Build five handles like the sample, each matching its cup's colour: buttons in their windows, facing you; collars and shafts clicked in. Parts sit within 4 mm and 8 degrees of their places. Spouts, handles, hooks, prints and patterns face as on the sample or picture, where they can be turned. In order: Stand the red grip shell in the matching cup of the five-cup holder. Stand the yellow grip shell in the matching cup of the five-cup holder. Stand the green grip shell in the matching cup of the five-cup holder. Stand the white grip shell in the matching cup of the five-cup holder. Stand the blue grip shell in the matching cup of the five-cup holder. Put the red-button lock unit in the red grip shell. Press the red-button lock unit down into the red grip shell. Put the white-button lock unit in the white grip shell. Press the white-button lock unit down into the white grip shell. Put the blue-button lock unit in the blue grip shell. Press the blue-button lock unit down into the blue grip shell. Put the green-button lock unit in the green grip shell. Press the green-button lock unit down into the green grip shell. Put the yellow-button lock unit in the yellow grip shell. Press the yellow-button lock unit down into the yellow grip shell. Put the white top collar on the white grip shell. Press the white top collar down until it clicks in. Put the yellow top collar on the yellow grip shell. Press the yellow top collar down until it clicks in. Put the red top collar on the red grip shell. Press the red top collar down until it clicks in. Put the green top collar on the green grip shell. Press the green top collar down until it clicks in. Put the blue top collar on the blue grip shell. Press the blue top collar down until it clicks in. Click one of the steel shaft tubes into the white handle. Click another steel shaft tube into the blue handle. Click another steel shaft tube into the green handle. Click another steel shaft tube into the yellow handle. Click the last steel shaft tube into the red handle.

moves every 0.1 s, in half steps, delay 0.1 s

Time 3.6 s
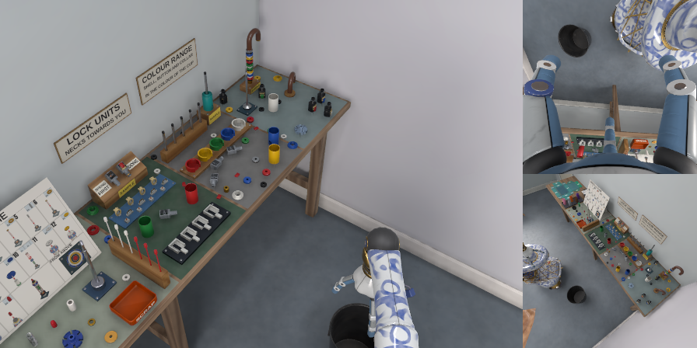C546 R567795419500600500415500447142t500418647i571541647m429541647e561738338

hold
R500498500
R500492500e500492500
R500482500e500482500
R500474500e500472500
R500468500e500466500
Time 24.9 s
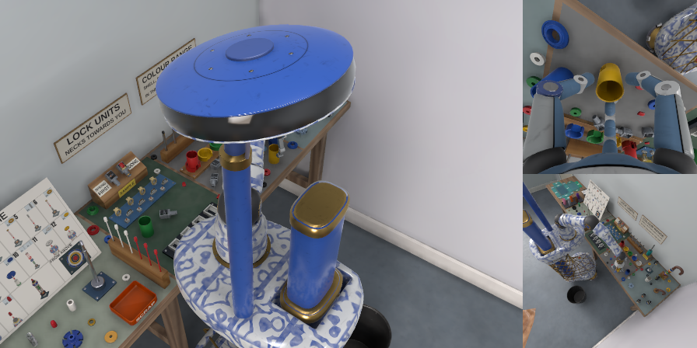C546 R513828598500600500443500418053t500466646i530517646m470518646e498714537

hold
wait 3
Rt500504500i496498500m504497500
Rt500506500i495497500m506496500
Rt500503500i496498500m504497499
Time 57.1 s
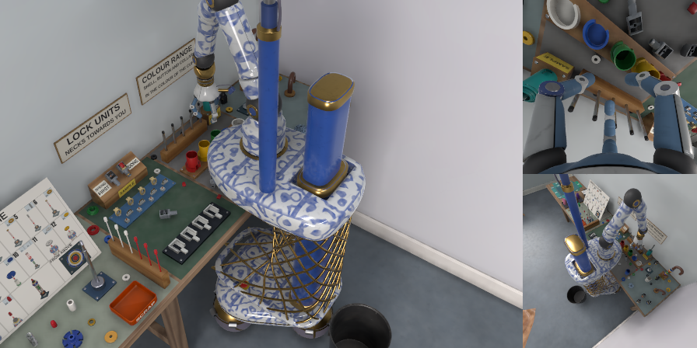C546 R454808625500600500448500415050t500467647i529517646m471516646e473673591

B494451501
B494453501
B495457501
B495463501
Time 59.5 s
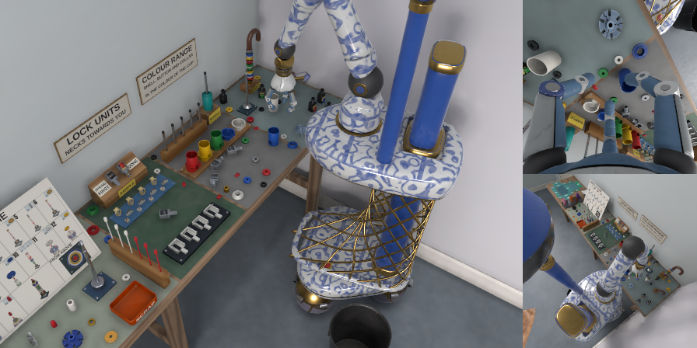C546 R522808637500600500472500404050t500467647i529517646m471516646e551673612

hold
hold
hold
hold
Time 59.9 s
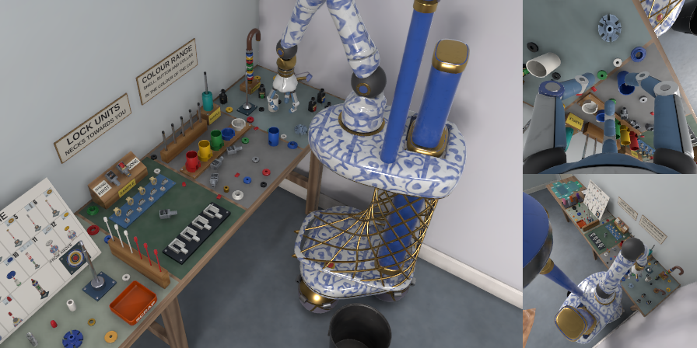C546 R522808637500600500472500404050t500467647i529517646m471516646e551673612

R499500506500498500500t500498500i501501500m499501500
R495504515500494500500
R492510535500488500500t500499500
R487514557500482500500
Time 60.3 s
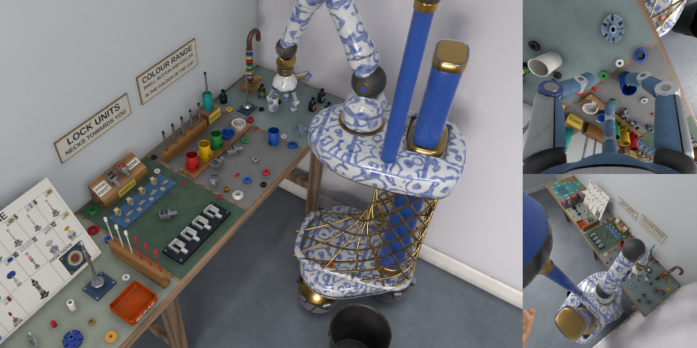C546 R522809640500600500477500403053t500465647i530517646m470517646e550675615

R483518574500476500500
R480522581500474500500
R481522585500472500500
R481522583500472502500
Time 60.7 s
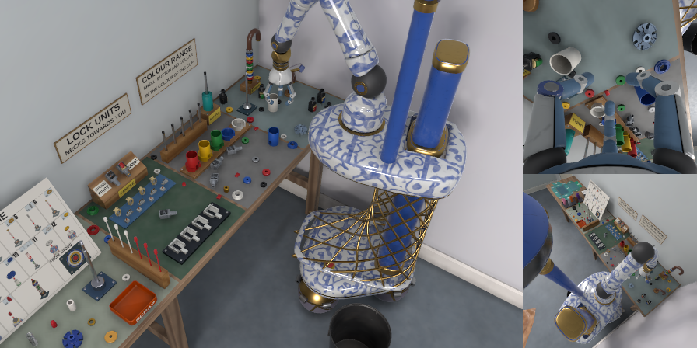C546 R518813657501600499496499400053t500465647i530518646m470517646e547682627

R483524576502474501500
R485524567502478501500
R487520550502484501500
R492516535500488502500
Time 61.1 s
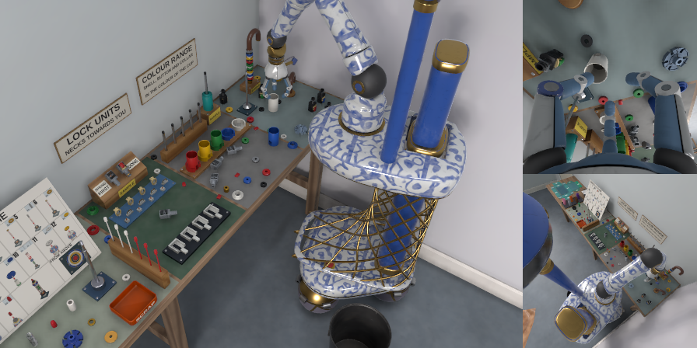C546 R515819672500600500513500401053t500465647i530518646m470517646e545689638

R496512517
R498508507
R498502500502500500500
hold
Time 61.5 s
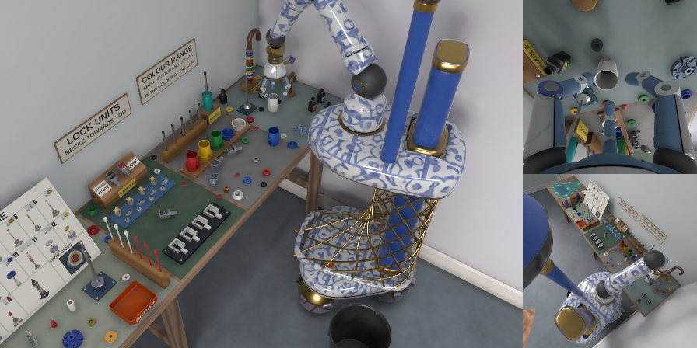C546 R514820674500600499516499401053t500465647i530518646m470517646e545691640

hold
hold
hold
R497510505
R496522507
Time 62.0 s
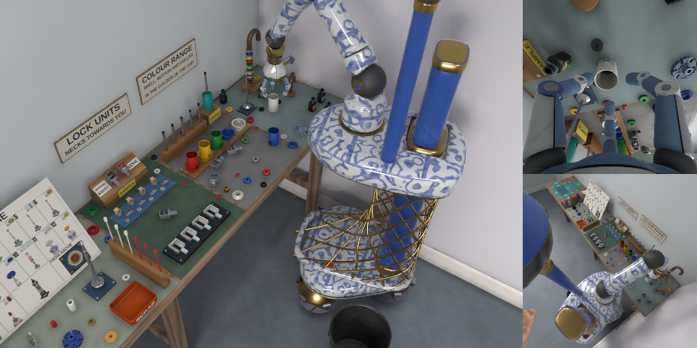C546 R514821674500600500516500401053t500465647i530518646m470517646e545691640

R496532507
R499532502
R500526500e487518505
R500518500e490512502
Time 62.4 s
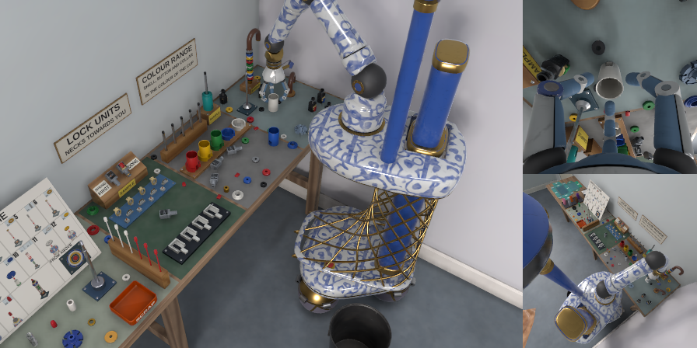C546 R513827676500600500516500401053t500465647i530518646m470517646e542696643

Re494506501
hold
hold
R500500500
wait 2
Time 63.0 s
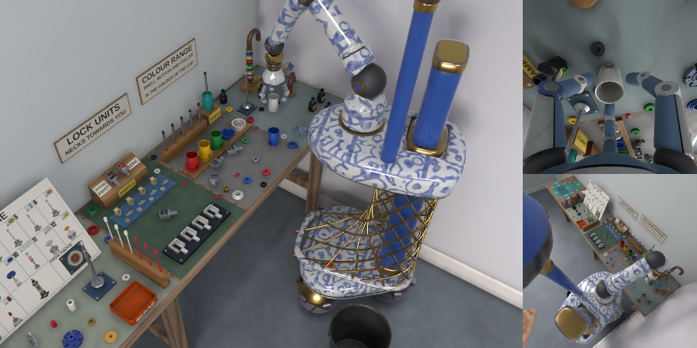C546 R513829676500600500516500401053t500465647i530518646m470517646e541697643

Rt500505500i496497500m504498500
Ri492495500m508495500
Rt500505500i496498500m504498500
Rt500505500i496498500m504498500
Rt500503499
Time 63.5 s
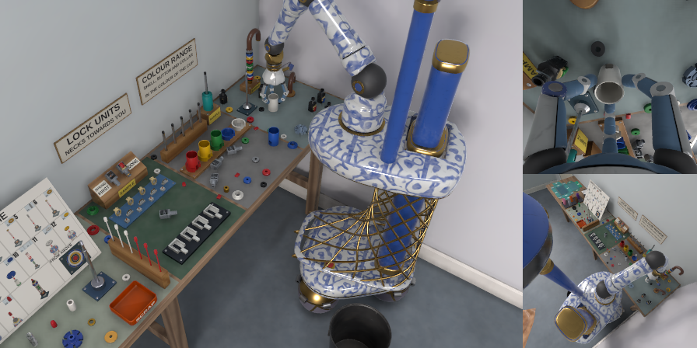C546 R513829676500600500516500401041t500471647i524514646m475514646e541697643

Rt500505498i493496498m507496498
Rt500508497i489493496m510494496
Rt500508497i489493495m511494495
R500498500m510494496
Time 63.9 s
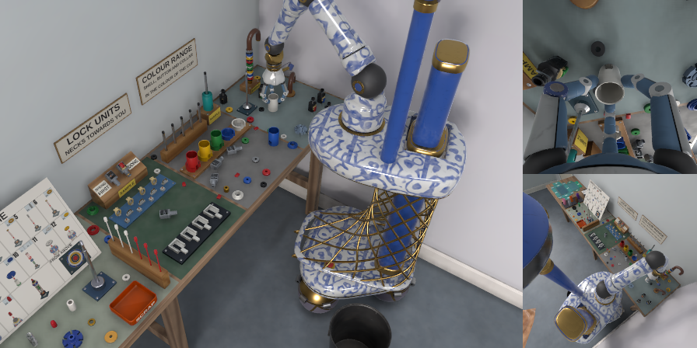C546 R513829676500600500516500401037t500473646i523513646m477513646e541697643

R500492500
R498480499500502500500i490495496
R494464493500506500500
R481456482500520500500
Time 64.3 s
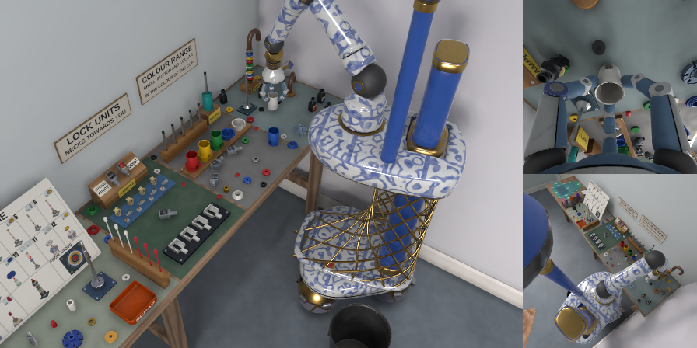C546 R512825675500600500514500401037t500473646i523513646m477513646e542694641

R463458466500540500500
R450468452498554500500
R442478446498562500500
R439486445500566500500
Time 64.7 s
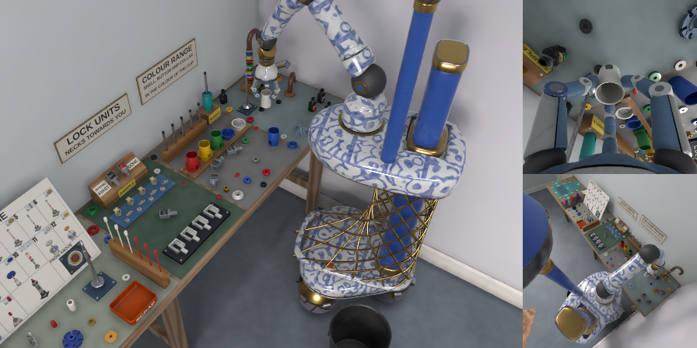C546 R504818667500600500482500402037t500473646i523513646m477513646e539691633

R437492445500566500500
R439494445500566500500
R439496445500566500500e458512438
R442500446498562500500e461516441
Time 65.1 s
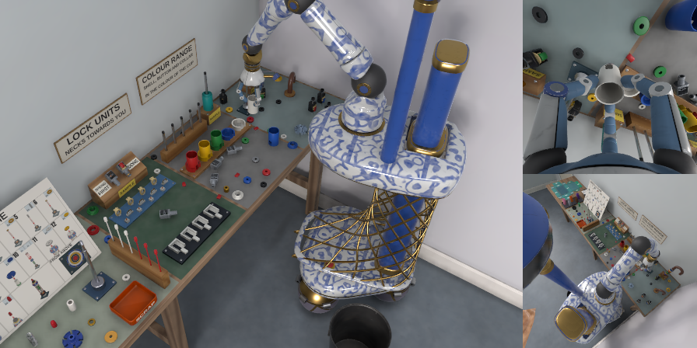C546 R489816654500600500433500426037t500473646i523513646m477513646e528692617

R447502451498556500500e467518450
R458504461500546500500e475516463
R468508471500536500500e479514474
R481508482500522500500
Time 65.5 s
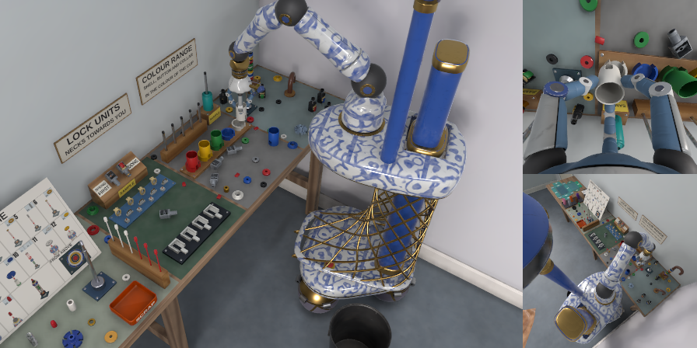C546 R479817645500600500411500455037t500473646i523513646m477513646e522696608

R490508492500510502500
R498504499
hold
R500500500500500500500
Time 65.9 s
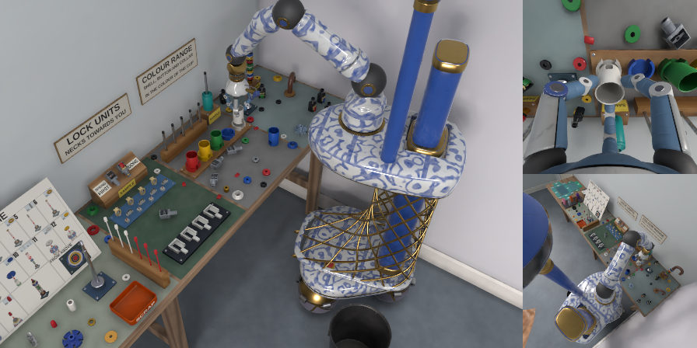C546 R478818644500600500409500459037t500473646i523513646m477513646e521696608

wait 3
R500500502500502500500
R499504504500508500500
R499506504500508500500
R500508502
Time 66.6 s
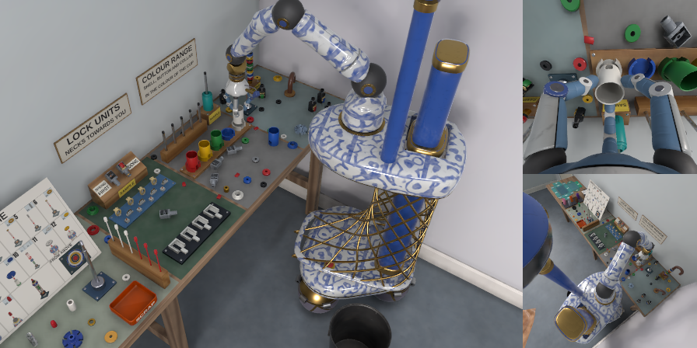C546 R478819645500600500407500462037t500473646i523513646m477513646e520697608

R500510500500502500500
R500510500
R500508500
R500508502
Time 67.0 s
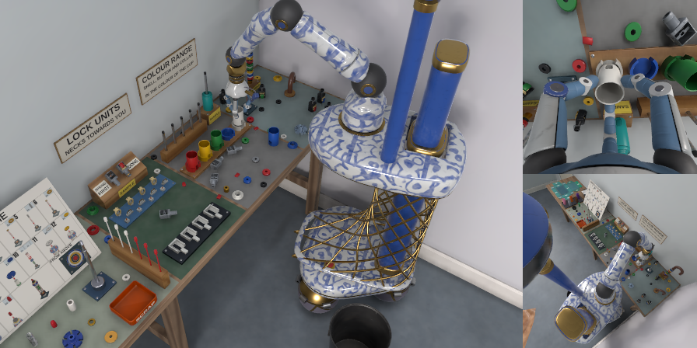C546 R478821645500600500407500463037t500473646i523513646m477513646e520698608

R500508500
R500510500
R502510500
R502508500
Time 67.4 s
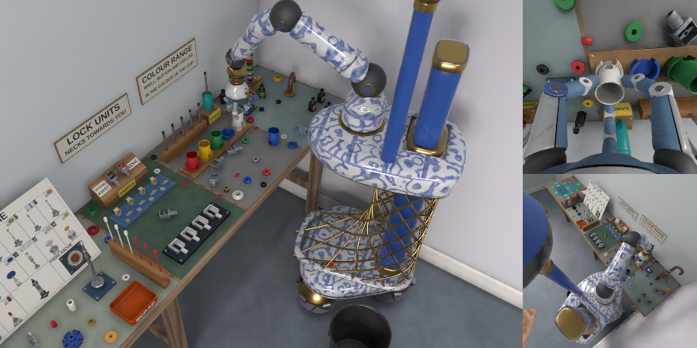C546 R478823645500600500407500463037t500473646i523513646m477513646e519700609

R500508500
R500510500
R500510500
R500508500
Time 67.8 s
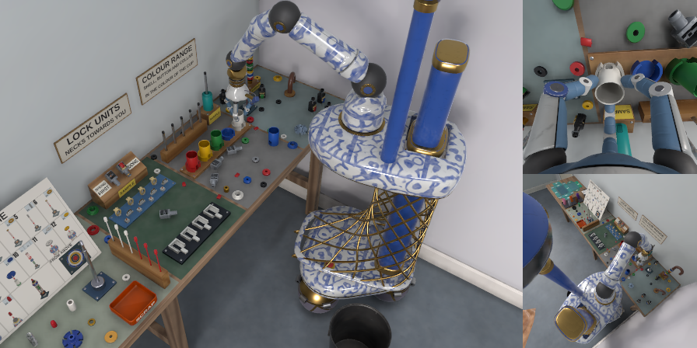C546 R478825645500600500407500463037t500473646i523513646m477513646e518701609

R500506500
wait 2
Rt500504499i495497498m505497498
Rt500500501i499500500m501500500
Rt500499500i501500500m499500500
Rt500498500i501501500m499501500
Rt500498499i502501500m498501500
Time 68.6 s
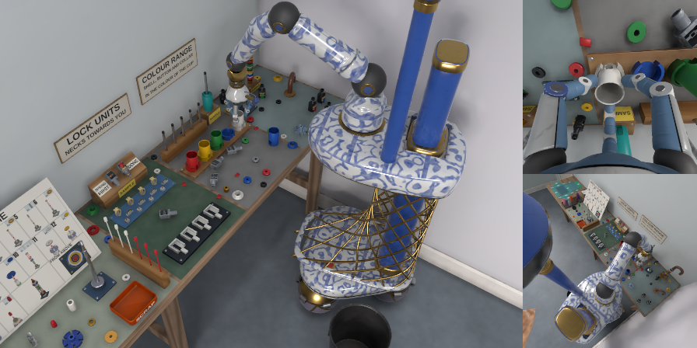C546 R478826645500600500407500463040t500471646i524514646m476514646e518702610

Rt500497500i502501500m498501500
Rt500495500i505503500m495503500
hold
Ri504502500
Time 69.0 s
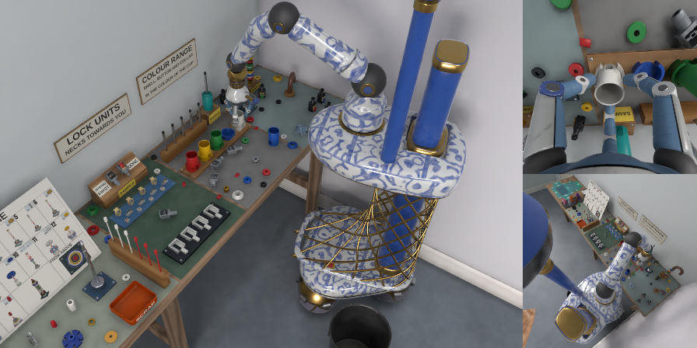C546 R478826645500600500407500463048t500467646i527516646m473516646e518702610

hold
R500496500
R500488500
R505472497500506500500
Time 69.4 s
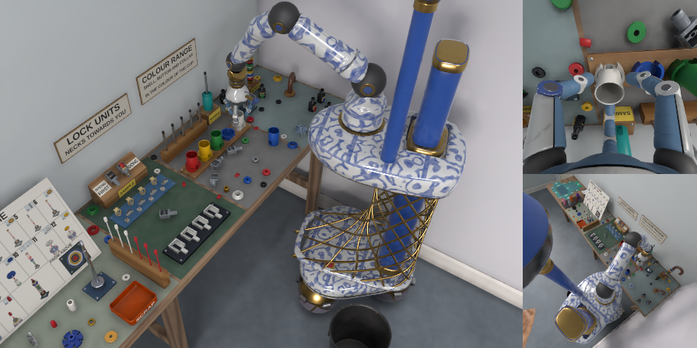C546 R478826645500600500407500463052t500466646i530517646m470517646e518701610

R513452493500516500500
R527450483500534500500
R545462473498554499500
R555478464498568499500
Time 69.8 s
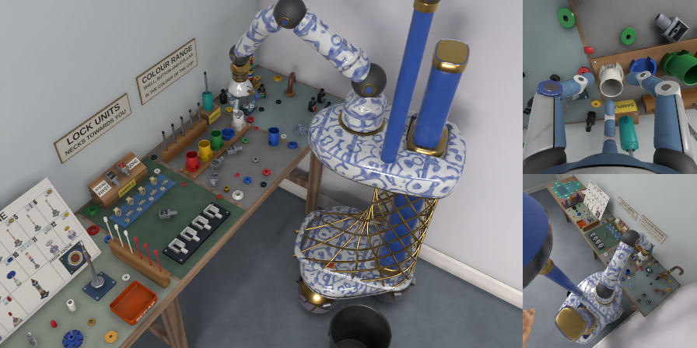C546 R484816641500600500401500488052t500466646i530517646m470517646e523693604

R559490463500572500500e520472454
R559496463500574500500
R557498464500574498500
R558500466500572498500
